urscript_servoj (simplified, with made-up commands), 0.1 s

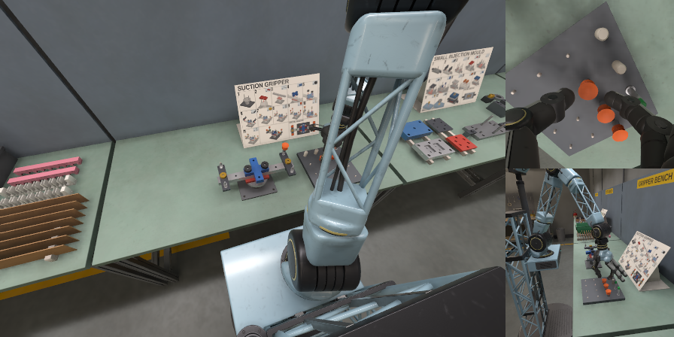R joints 16 19 -23 128 14 32 -13, 466 -299 81, 4 -3 -100, 80 -60 5, 38, tips 0 -32 176, 30 123 159, 0 30 178, -30 124 157. Torso joints 463. Base. Head -17 54. Camera 10 182 755, 56 -17 -81, -29 -96 0
servoj([0.2745, 0.3382, -0.4079, 2.2321, 0.2495, 0.5563, -0.2265])
rq_move(191)
set_thumb([0.000, -0.032, 0.176])
set_index([0.030, 0.123, 0.159])
set_middle([0.000, 0.030, 0.178])
set_ring([-0.030, 0.124, 0.157])
set_torso([0.463])
set_base([0.000, 0.000, 0.0000])
set_head([-0.2956, 0.9411])

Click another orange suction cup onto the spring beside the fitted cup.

servoj([0.2928, 0.3692, -0.3883, 2.2389, 0.2743, 0.5204, -0.2476])
rq_move(190)
set_thumb([0.000, -0.032, 0.175])
set_index([0.030, 0.125, 0.156])
set_base([0.000, 0.000, 0.0001])
